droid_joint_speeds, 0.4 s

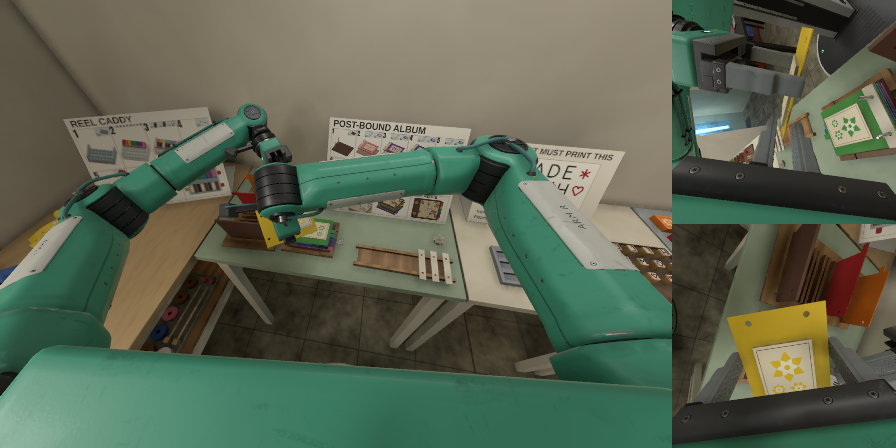R joints 88 3 -90 109 -121 85 -11, 481 160 969, 43 23 -87, 77 41 49, 99. L joints 72 35 -68 77 134 -106 -4, 560 147 1001, -68 -54 -50, 43 26 -87, 18. Torso joints 605. Camera 133 6 1391, 64 4 -77, 6 -100 0

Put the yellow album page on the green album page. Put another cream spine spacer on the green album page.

[-0.10, 0.02, 0.05, -0.31, 0.29, 0.10, 0.10, 0.15, 0.07, 0.14, -0.04, -0.05, -0.08, 0.23, 0.39, 0.84, 0.004]
